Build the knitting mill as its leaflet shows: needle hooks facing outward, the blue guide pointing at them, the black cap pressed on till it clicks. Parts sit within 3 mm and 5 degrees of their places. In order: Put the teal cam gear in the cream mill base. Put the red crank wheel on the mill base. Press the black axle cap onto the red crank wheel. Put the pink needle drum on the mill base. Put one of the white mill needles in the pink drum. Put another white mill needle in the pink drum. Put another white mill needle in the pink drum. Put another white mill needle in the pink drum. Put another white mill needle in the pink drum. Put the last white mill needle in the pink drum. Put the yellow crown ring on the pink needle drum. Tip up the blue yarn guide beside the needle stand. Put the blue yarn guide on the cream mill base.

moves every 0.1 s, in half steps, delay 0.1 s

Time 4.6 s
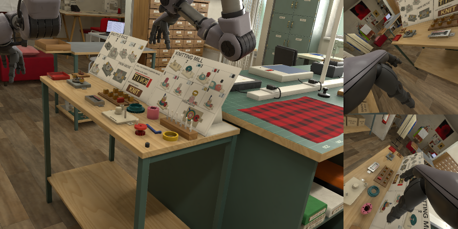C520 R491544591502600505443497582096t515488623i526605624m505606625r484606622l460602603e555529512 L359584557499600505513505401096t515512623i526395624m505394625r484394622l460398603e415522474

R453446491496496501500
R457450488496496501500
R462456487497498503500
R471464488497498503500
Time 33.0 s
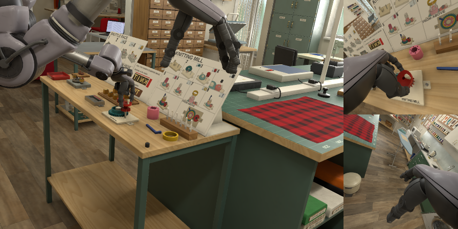C520 R514527401501600500599499511096t515488623i526605624m505606625r484606622l460602603e431534401 L463605570500600499461499408028t515485624i523429625m505455562r488457556l472460550e378530526

L499528498
L499524498
L500520500
L500518500
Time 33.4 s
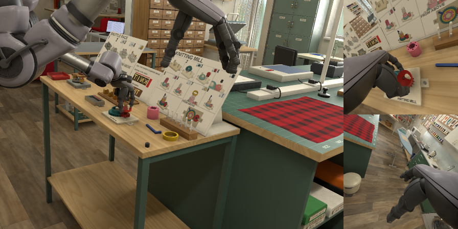C520 R514527401501600500599499511096t515488623i526605624m505606625r484606622l460602603e431534401 L463611569500600499461499408028t515485624i523429625m505455562r488457556l472460550e380531525

hold
hold
L499500498
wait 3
L500500500t501491499i499509498
L500498500t500501500i500501500
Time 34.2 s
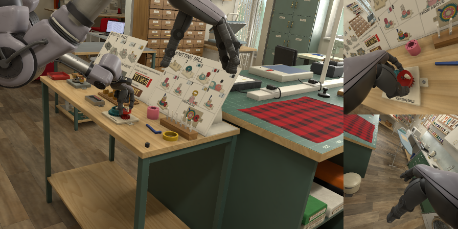C520 R514527401501600500599499511096t515488623i526605624m505606625r484606622l460602603e431534401 L463613569500600499461499408028t515485624i523429625m505455562r488457556l472460550e381531525

Li500499500
L500498500
L500496500t501500500i500499500
L500490500t500501500
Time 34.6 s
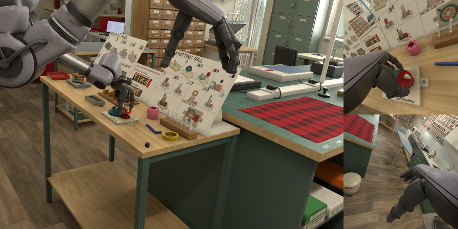C520 R514527401501600500599499511096t515488623i526605624m505606625r484606622l460602603e431534401 L463612569500600499461499408030t514486624i523427626m505455562r488457556l472460550e381531525

L500474500t500505500i500495500m500500501
L501458497500502500500t500506500i501491500m500501505r500502504l500501504
L505446490500516500500t501504500m500502507r500501505l500501505
L512446477499534498500t501496500i500503500m500501510r500503509l501503508
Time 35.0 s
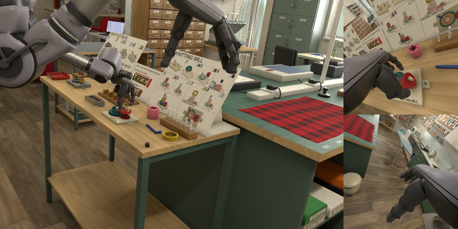C520 R514527401501600500599499511096t515488623i526605624m505606625r484606622l460602603e431534401 L463605569500600499459499409038t515491624i523420626m505456565r488458558l472460552e379531525

L519472459499556498500t500491500i499510500
L527498444499576498500t500488500i499512500r500501505
L530510436499588496500t500489500i500504500
L531512438499588496500t500492500i500504500m500500501
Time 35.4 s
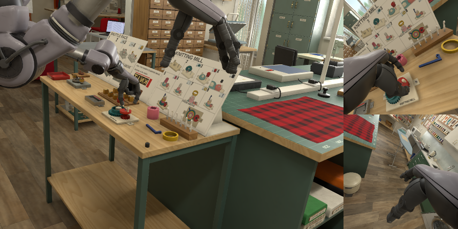C520 R514527401501600500599499511096t515488623i526605624m505606625r484606622l460602603e431534401 L467601559501600499422500437024t515482624i523429626m505457574r489460566l473463559e373529525

L532512440499588496500t500499499i499506499m500499500r500500499
L534512439497590497500t500501500i500502500m500500501r500501500
L532512440497588497500t500499500r500501500
L531512438497588497500t500495499i500503499m500500499r500499500
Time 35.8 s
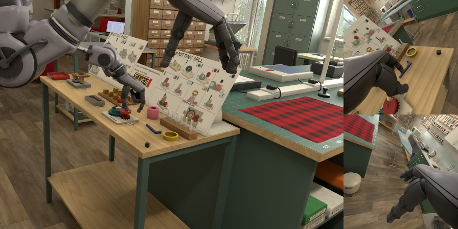C520 R514527401501600500599499511096t515488623i526605624m505606625r484606622l460602603e431534401 L474603545502600497400502499019t515478624i522433625m505456574r489460566l473463559e375529527

L531512438497588497500t500499500i500499500m500500499r500499500
L533512437497590499500t500499500
L533510437497588499500m500500501
L532510436496590499500
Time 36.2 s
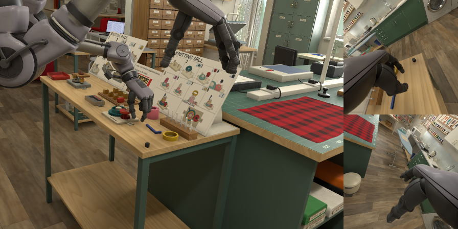C520 R514527401501600500599499511096t515488623i526605624m505606625r484606622l460602603e431534401 L481606532502600496421504561017t515476624i522432625m505456574r489460566l473463559e387532531

L533512437497590499500
L533512437497586499500
L530510436498586501500
L528512441498580501500
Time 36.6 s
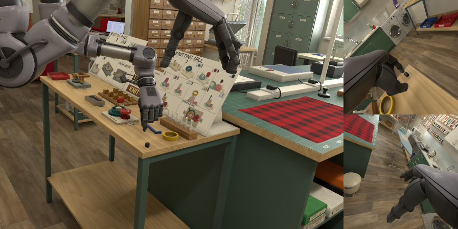C520 R514527401501600500599499511096t515488623i526605624m505606625r484606622l460602603e431534401 L487609518501600494475506597017t515476624i522431625m505456575r489460566l473463559e409534526

L522520457498558501500
L512526477500532500500
L503522491501514502500
L499512498501504502500
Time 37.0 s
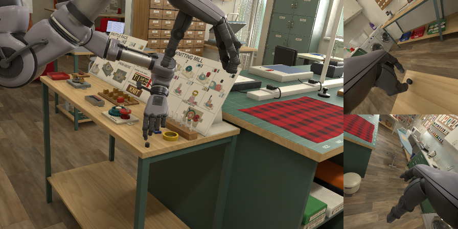C520 R515527401501600500599499511096t515488623i526605624m505606625r484606622l460602603e431534401 L491613510500600493512507599017t515476624i522431625m505456575r489460566l473463559e429531519

L500504500
hold
hold
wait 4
L500516500
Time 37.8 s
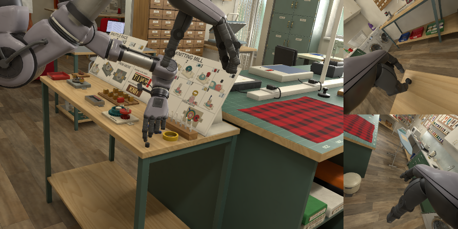C520 R514527401501600500599499511096t515488623i526605624m505606625r484606622l460602603e431534401 L491614510499600493513507599017t515476624i522431625m505456575r489460566l473463559e431530518

L500528500
L500528500
L500520500
L500512500
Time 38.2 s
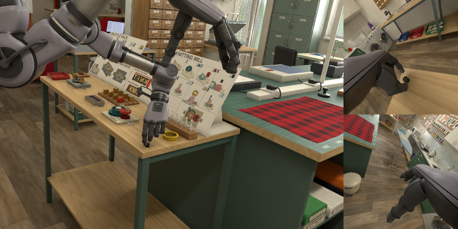C520 R515527401501600500599499511096t515488623i526605624m505606625r484606622l460602603e431534401 L491619510499600493513507599017t515476624i522431625m505456575r489460566l473463559e434529519

hold
hold
Lt500499500i500501500
Lt500496500i500505500
hold
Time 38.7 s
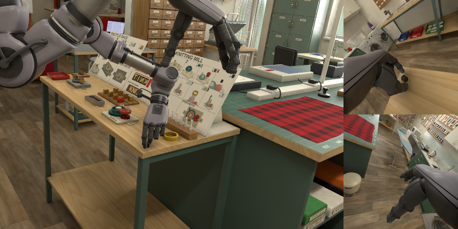C520 R514527401501600500599499511096t515488623i526605624m505606625r484606622l460602603e431534401 L491620510499600493513507599016t515475624i522431625m505456575r489460566l473463559e435529519

Lt500496500i500505500
Lt500497500i500505500
Lt500497500i500505500
Lt500497500i500505500
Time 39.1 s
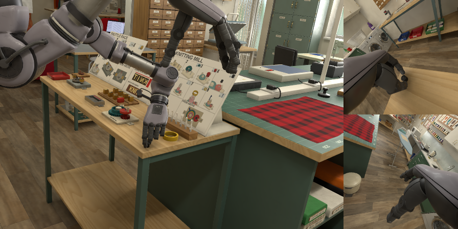C520 R514527401501600500599499511096t515488623i526605624m505606625r484606622l460602603e431534401 L491620510499600493513507599009t515471624i522438626m505456575r489460566l473463559e435529519

Lt500497500i500505500
Lt500499500i500502500
Lt500495499i499506498m500500499r500500499
Lt501488496i499512495m500500497r500500497l500499498
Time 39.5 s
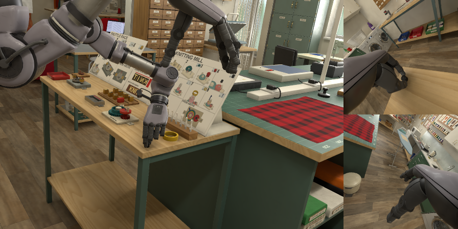C520 R514527401501600500599499511096t515488623i526605624m505606625r484606622l460602603e431534401 L491620510499600493513507599005t515469624i521441626m505456575r489460566l473463559e435529519

Lt502483495i499516493l500500497
Lm500500497r500500497
Lt504483495i499516494m500500497r500500497l500500498
Lm500500497l500500498
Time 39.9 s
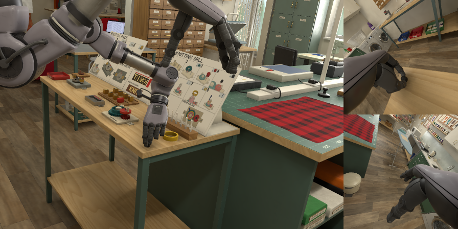C520 R514527401501600500599499511096t515488623i526605624m505606625r484606622l460602603e431534401 L491620510499600493513507599003t513468624i521443625m505456571r489460563l473463556e435529519

Li499516493m500500497r500500497l500500498
hold
L500498500m500500497r500499497l500499498
L499486503
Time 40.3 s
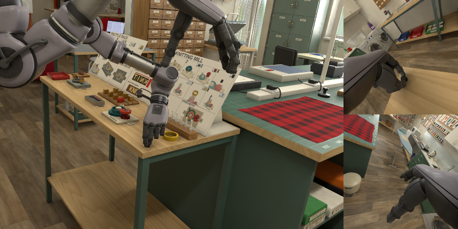C520 R514527401501600500599499511096t515488623i526605624m505606625r484606622l460602603e431534401 L491620510499600493513507599002t513467624i521444625m505456568r489459559l473463554e435529519

L496474508m500500497r500499498l500499498
L490472522
L483472539t506483494m500499498r500499499l500499499
L470470566
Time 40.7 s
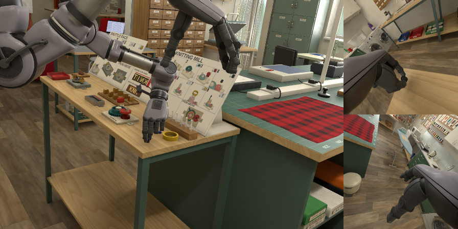C520 R514527401501600500599499511096t515488623i526605624m505606625r484606622l460602603e431534401 L490616512499600493513507599002t513467624i521444625m505456565r488458557l473462552e431530520

L456470589
L450468603t505484495m500500499r500499499l500499499
L449466606
L448466610
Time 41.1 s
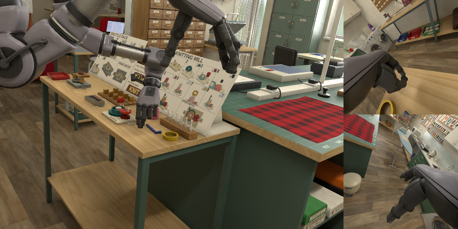C520 R514527401501600500599499511096t515488623i526605624m505606625r484606622l460602603e431534401 L482609530499600494513506599003t514467624i521443625m505455563r488457556l472461551e420532532

L448468608
L450466608
L450470603
L459486584
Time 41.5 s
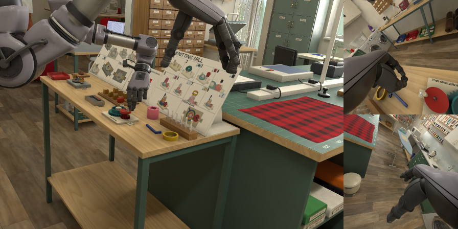C520 R514527401501600500599499511096t515488623i526605624m505606625r484606622l460602603e431534400 L471601553499600494513506599003t515467624i521443625m505455563r488457556l472460551e409526552

L468504566
L482522535
L495532510
L499528498
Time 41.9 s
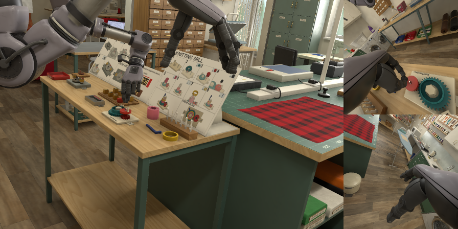C520 R514527401501600500599499511096t515488623i526605624m505606625r484606622l460602603e431534401 L464601568499600493513507599003t515468624i521443625m505455563r488457556l472460551e407521561

L502514499
hold
L500502500
hold
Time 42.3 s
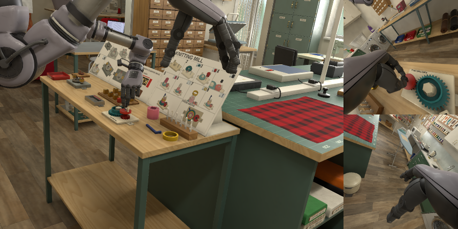C520 R514527401501600500599499511096t515488623i526605624m505606625r484606622l460602603e431534401 L464605568499600493513507599003t515468624i521443625m505455563r488457556l472460551e410522559

hold
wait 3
L500504500t505475490i498523488
L500510500t506471487i498528485
L502512499499500498500t506469487i498528485
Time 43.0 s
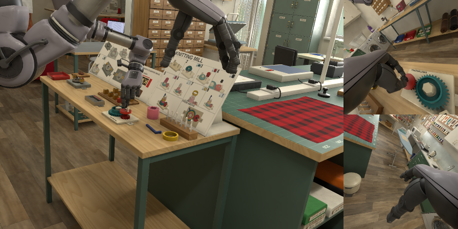C520 R514527401501600500599499511096t515488623i526605624m505606625r484606622l460602603e431534401 L464606568499600493513507599003t514467624i521443625m505455563r488457556l472460551e410522559

L502512499i498528485
L500510500i498529484
L500510500
L500512500
